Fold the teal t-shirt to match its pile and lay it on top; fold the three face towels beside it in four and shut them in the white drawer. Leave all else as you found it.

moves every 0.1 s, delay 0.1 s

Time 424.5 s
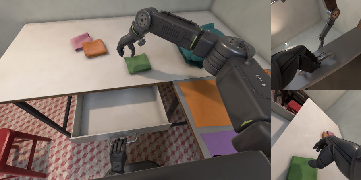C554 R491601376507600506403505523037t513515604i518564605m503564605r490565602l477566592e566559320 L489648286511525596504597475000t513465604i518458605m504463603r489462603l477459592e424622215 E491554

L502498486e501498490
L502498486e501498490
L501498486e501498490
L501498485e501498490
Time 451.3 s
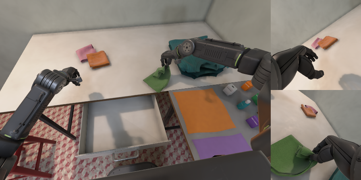C554 R543626385498600502430497571001t514530605i518544606m505544606r490538602l477540592e597560307 L429621354508597524528521406040t513487604i518435605m503435605r490434602l477432592e399604255 E491554

R484491488511501511500
R484494486512501511500
R482498484512501512500
R481501482512501512500
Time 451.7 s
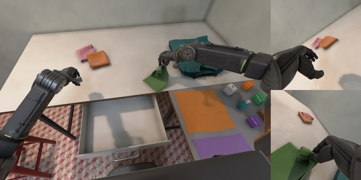C554 R538624382487598514432480571001t514530605i518544606m505544606r490538602l477540592e602561303 L429621354508597524528521406040t513487604i518435605m503435605r490434602l477432592e399604256 E491554

R481504480511500512500
R483505479510500510500
R490507480507500507500
R497509483
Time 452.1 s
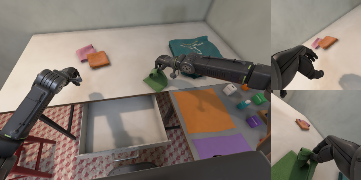C554 R531624377474593527437463568001t514530605i518544606m505544606r490538602l477540592e606567298 L429621354508597524528521406040t513487604i518435605m503435605r490434602l477432592e399604256 E491554

R502512486501500501500
R505515487499500499500
R507515489498500498500
R507513491497500497500
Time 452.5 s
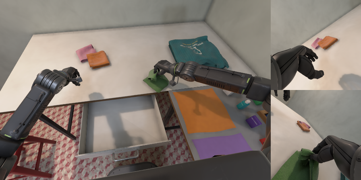C554 R531628372472591530438459567001t514531605i518544606m505545606r490538602l477540592e608573294 L429621354508597524528521406040t513487604i518435605m503435605r490434602l477432592e399604256 E491554

R505508494
hold
hold
hold
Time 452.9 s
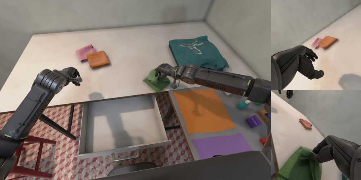C554 R533632370474593527437463568001t514531605i518544606m505544606r490538602l477540592e608573293 L429621354508597524528521406040t513487604i518435605m503435605r490434602l477432592e399604256 E491554

hold
R498495499502500502500
R497491500505500504500
R495485500508500507500
R494480501511501510500
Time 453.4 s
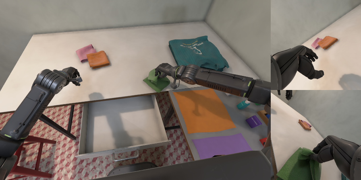C554 R533630370472591530438459567001t514531605i518544606m505545606r490538602l477540592e609574292 L429621354508597524528521406040t513487604i518435605m503435605r490434602l477432592e399604256 E491554

R494477501513501512500
R494477501513501512500
R495480501512500510500
R496485501509500508500
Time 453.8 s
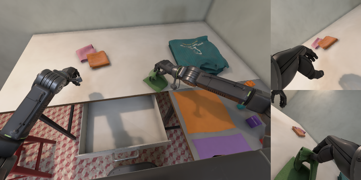C554 R530623371461582542445443560001t514531605i518545606m505545607r490538602l477540592e609581287 L429621354508597524528521406040t513487604i518435605m503435605r490434602l477432592e399604256 E491554

R498491501506500505500
R499495500
hold
hold
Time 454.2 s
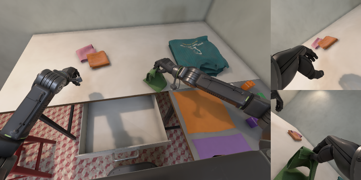C554 R529620372457577547448436556001t514531605i518545606m506545607r490538602l477540592e609586284 L429621354508597524528521406040t513487604i518435605m503435605r490434602l477432592e399604256 E491554

hold
hold
hold
hold
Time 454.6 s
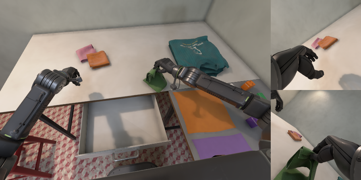C554 R529619372457577548448436556001t514531605i518545606m506545607r490538602l477540592e609586284 L429621354508597524528521406040t513487604i518435605m503435605r490434602l477432592e399604256 E491554

hold
hold
hold
hold
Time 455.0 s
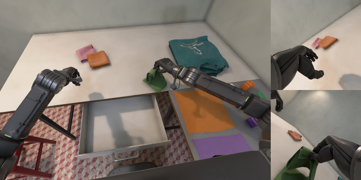C554 R529620372457577548448436556001t514531605i518545606m506545607r490538602l477540592e609586284 L429621354508597524528521406040t513487604i518435605m503435605r490434602l477432592e399604256 E491554

hold
hold
R496499503501500501500
R492500508502500502500
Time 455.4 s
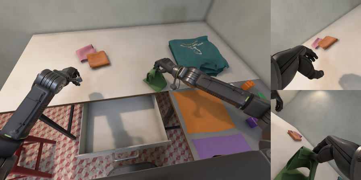C554 R529620372457577548448436556001t514531605i518545606m506545607r490538602l477540592e609586284 L429621354508597524528521406040t513487604i518435605m503435605r490434602l477432592e399604256 E491554

R488500513503500503500
R486501515504500504500
R489503513
R493505508503500502500
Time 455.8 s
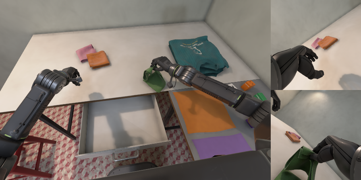C554 R525620377454573550450432554001t514531605i518545606m506545607r490538602l477540592e605589287 L429621354508597524528521406040t513487604i518435605m503435605r490434602l477432592e399604256 E491554

R500510501
R504515496
R509516492499501500500
R511513490498500499500
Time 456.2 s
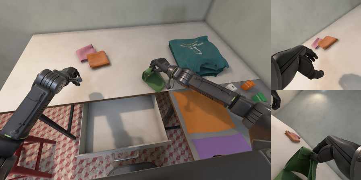C554 R525624377453572551451431553001t515531605i518545606m506545607r490538602l477540592e603591287 L429621354508597524528521406040t513487604i518435605m503435605r490434602l477432592e399604256 E491554

R513511487496500497500
R514509485495500495500
R514508485493500493500
R514509485492500493500
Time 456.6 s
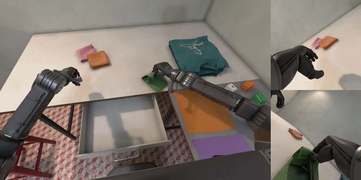C554 R530628373456576548449435556001t514531605i518545606m506545607r490538602l477540592e605591284 L429621354508597524528521406040t513487604i518435605m503435605r490434602l477432592e399604256 E491554

R512510486491500492500
R511512487491500491500
R509510489491500491500
R507508492492500493500
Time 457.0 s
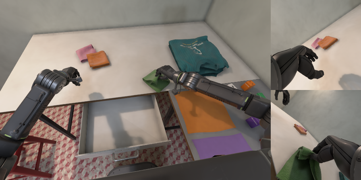C554 R534632369464584540443446562001t514531605i518545606m506545607r490538602l477540592e609584284 L429621354508597524528521406040t513487604i518435605m503435605r490434602l477432592e399604256 E491554

R504504494
hold
R501501498499500499500
hold
